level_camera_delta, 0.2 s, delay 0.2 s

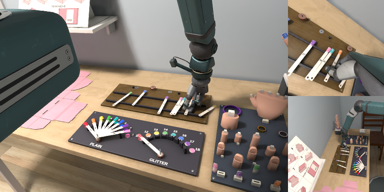R 132 456 554, -32 83 -46, 49 56 67, 0, tips 44 47 118, 21 45 119, 5 40 63. Base. Camera 1273, -5 56 83, 100 9 0

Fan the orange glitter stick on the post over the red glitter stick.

R500490500500500500500t498503499i500501500m500500500 B500500500
